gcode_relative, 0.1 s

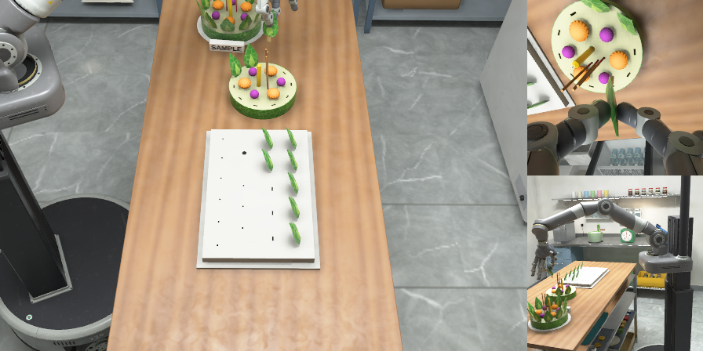R 760 2 225, -1 -29 -96, 73 65 -21, 3, tips 0 -16 175, 30 97 176, 0 10 178, -30 97 176. Base. Camera 183 -1234 1293, 25 55 -80, 92 -40 1

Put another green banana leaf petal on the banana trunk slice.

G91 G1 X2.2 Y4.7 Z-20.2 A0.1 B0.0 C2.5 S0.0
